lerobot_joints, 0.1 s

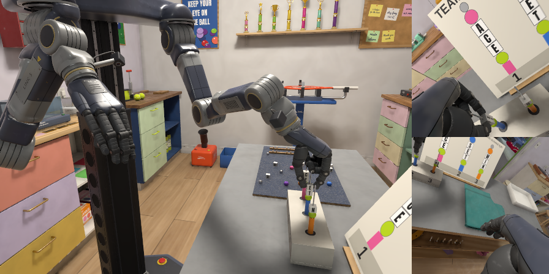R joints 82 29 -74 140 29 -104 18, 355 -240 250, 0 0 -100, 100 0 0, 96, tips 15 -12 123, 21 106 124, 4 106 125, -13 107 122, -28 104 102. L joints -16 42 -8 62 -23 -80 51, 634 91 133, 0 0 -100, -88 -48 0, 4, tips 15 -33 125, 16 -60 126, 7 -44 73, -10 -40 65, -21 -39 58. Torso joints 667. Base. Camera 826 -493 412, -64 72 -28, 75 66 -2
{"right_j1.pos": 82.5, "right_j2.pos": 29.2, "right_j3.pos": -74.5, "right_j4.pos": 140.0, "right_j5.pos": 28.9, "right_j6.pos": -104.4, "right_j7.pos": 18.3, "right_grip.pos": 100, "right_thumb_x.pos": 14.9, "right_thumb_y.pos": -12.0, "right_thumb_z.pos": 123.1, "right_index_x.pos": 21.1, "right_index_y.pos": 105.6, "right_index_z.pos": 124.2, "right_middle_x.pos": 4.0, "right_middle_y.pos": 106.3, "right_middle_z.pos": 125.3, "right_ring_x.pos": -12.5, "right_ring_y.pos": 106.7, "right_ring_z.pos": 121.6, "right_little_x.pos": -28.2, "right_little_y.pos": 104.3, "right_little_z.pos": 102.2, "left_j1.pos": -15.5, "left_j2.pos": 42.2, "left_j3.pos": -8.1, "left_j4.pos": 61.6, "left_j5.pos": -23.3, "left_j6.pos": -79.8, "left_j7.pos": 50.9, "left_grip.pos": 4, "left_thumb_x.pos": 14.7, "left_thumb_y.pos": -32.8, "left_thumb_z.pos": 124.6, "left_index_x.pos": 15.5, "left_index_y.pos": -59.8, "left_index_z.pos": 125.8, "left_middle_x.pos": 6.6, "left_middle_y.pos": -44.1, "left_middle_z.pos": 73.2, "left_ring_x.pos": -9.7, "left_ring_y.pos": -39.9, "left_ring_z.pos": 64.8, "left_little_x.pos": -20.9, "left_little_y.pos": -39.0, "left_little_z.pos": 58.4, "t1.pos": 666.8, "forward.pos": 0.0, "left.pos": 0.0, "turn_left.pos": 0.0}

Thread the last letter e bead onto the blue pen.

{"right_j1.pos": 82.5, "right_j2.pos": 29.2, "right_j3.pos": -74.5, "right_j4.pos": 140.0, "right_j5.pos": 28.9, "right_j6.pos": -104.4, "right_j7.pos": 18.3, "right_grip.pos": 100, "right_thumb_x.pos": 14.9, "right_thumb_y.pos": -12.0, "right_thumb_z.pos": 123.1, "right_index_x.pos": 21.1, "right_index_y.pos": 105.6, "right_index_z.pos": 124.2, "right_middle_x.pos": 3.9, "right_middle_y.pos": 106.3, "right_middle_z.pos": 125.3, "right_ring_x.pos": -12.6, "right_ring_y.pos": 106.7, "right_ring_z.pos": 121.6, "right_little_x.pos": -28.2, "right_little_y.pos": 104.3, "right_little_z.pos": 102.2, "left_j1.pos": -15.5, "left_j2.pos": 42.2, "left_j3.pos": -8.1, "left_j4.pos": 61.6, "left_j5.pos": -23.3, "left_j6.pos": -79.7, "left_j7.pos": 50.9, "left_grip.pos": 7, "left_thumb_x.pos": 14.7, "left_thumb_y.pos": -30.4, "left_thumb_z.pos": 124.6, "left_index_x.pos": 15.5, "left_index_y.pos": -61.7, "left_index_z.pos": 125.8, "left_middle_x.pos": 6.6, "left_middle_y.pos": -44.0, "left_middle_z.pos": 73.0, "left_ring_x.pos": -9.9, "left_ring_y.pos": -40.2, "left_ring_z.pos": 65.4, "left_little_x.pos": -21.4, "left_little_y.pos": -39.2, "left_little_z.pos": 58.5, "t1.pos": 666.8, "forward.pos": 0.1, "left.pos": 0.0, "turn_left.pos": 0.0}
